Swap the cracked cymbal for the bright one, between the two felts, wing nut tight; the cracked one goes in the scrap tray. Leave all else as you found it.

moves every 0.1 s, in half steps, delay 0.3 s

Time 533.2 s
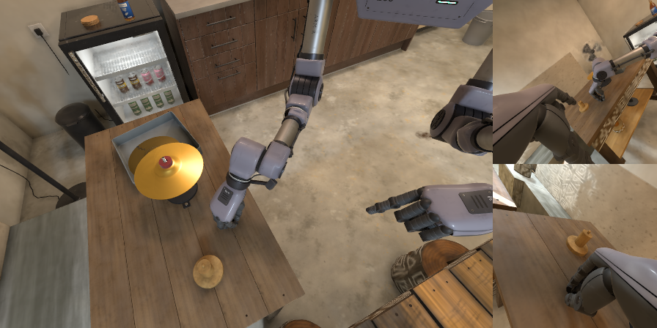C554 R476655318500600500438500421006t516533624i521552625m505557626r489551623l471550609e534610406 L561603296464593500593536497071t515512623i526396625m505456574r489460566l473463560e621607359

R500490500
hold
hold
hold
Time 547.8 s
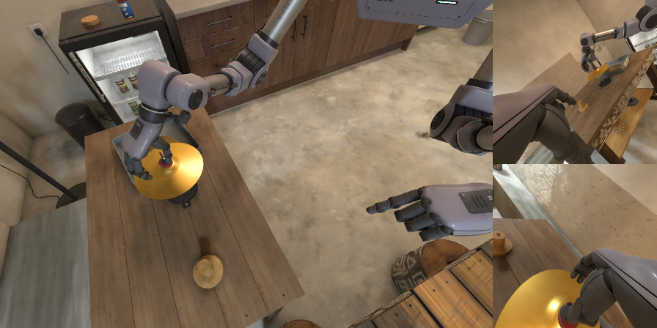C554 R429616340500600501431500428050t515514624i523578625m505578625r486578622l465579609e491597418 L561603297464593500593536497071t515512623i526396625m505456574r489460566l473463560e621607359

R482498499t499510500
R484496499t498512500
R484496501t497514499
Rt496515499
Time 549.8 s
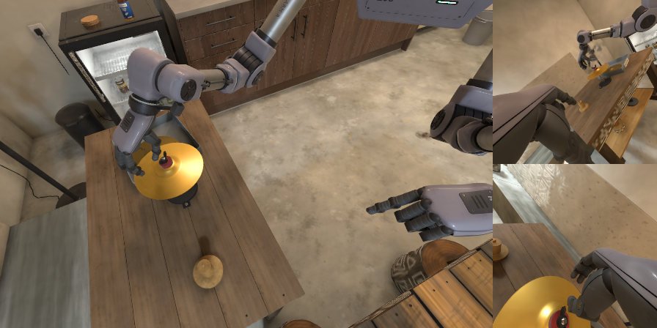C554 R428605340499600500431499428031t510532621i523578625m505578625r486578622l465579609e488594417 L561603296464593500593536497071t515512623i526396625m505456574r489460566l473463560e621607359

R561464565477500523500
R561470563477500521500t501498500
R552476550481498517500
R537482534485498511500
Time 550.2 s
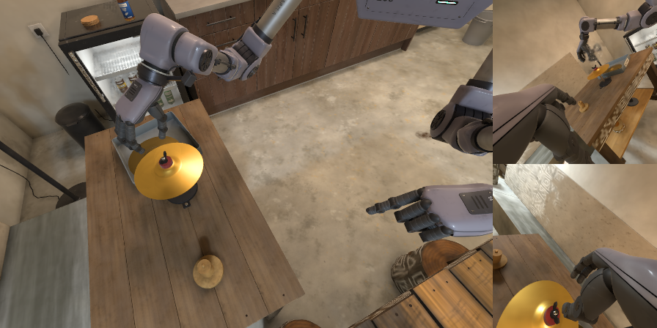C554 R436593349487598488432483429046t514517625i523578625m505578625r486578622l465579609e485596438 L561603296464593500593536497071t515512623i526396625m505456574r489460566l473463560e621607359

R519492517
hold
R500500500500500500500
R500500498
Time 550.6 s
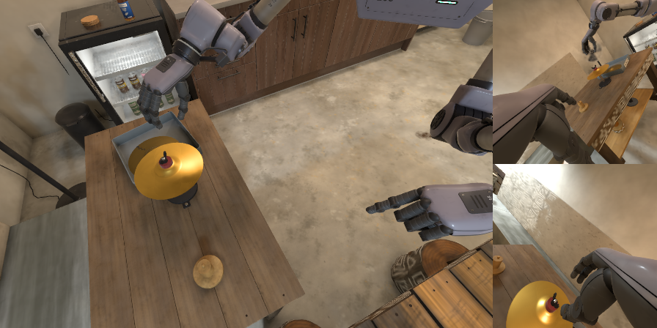C554 R445588358476594476435466432048t515516624i523578625m505578625r486578622l465579609e482589459 L561603297464593500593536497071t515512623i526396625m505456574r489460566l473463560e621607359

hold
hold
hold
hold
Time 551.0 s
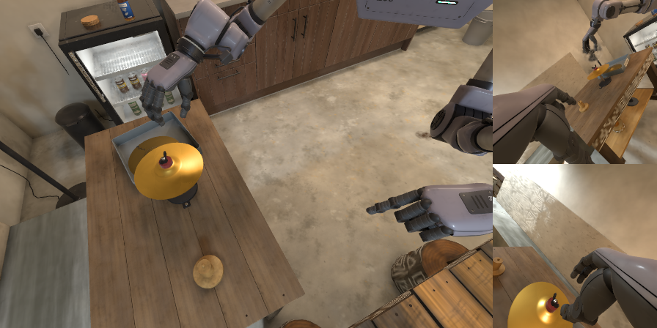C554 R445588358476594475435465432048t515516624i523578625m505578625r486578622l465579609e482589459 L561603296464593500593536497071t515512623i526396625m505456574r489460566l473463560e621607359

hold
hold
hold
hold
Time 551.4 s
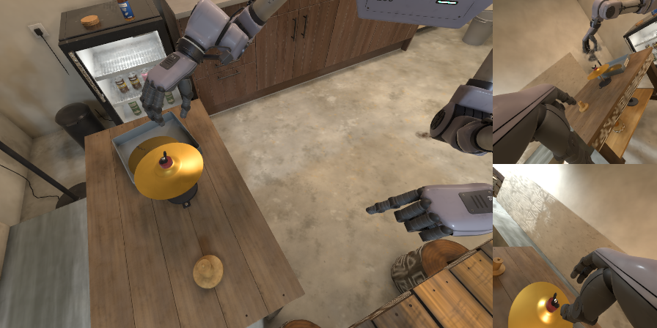C554 R445588358476594475435466432048t515516624i523578625m505578625r486578622l465579609e482589459 L561603296464593500593536497071t515512623i526396625m505456574r489460566l473463560e621607359

hold
hold
hold
hold
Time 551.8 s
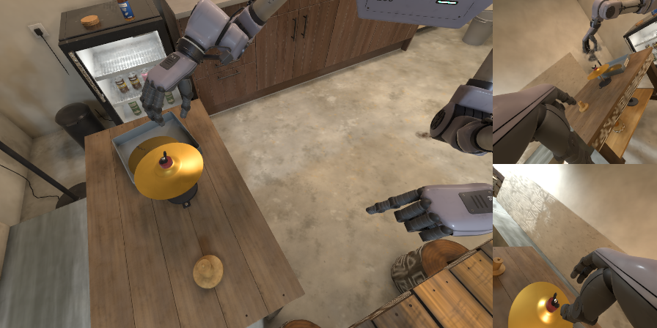C554 R445588358476594475435466432048t515516624i523578625m505578625r486578622l465579609e482589459 L561603296464593500593536497071t515512623i526396625m505456574r489460566l473463560e621607359

done
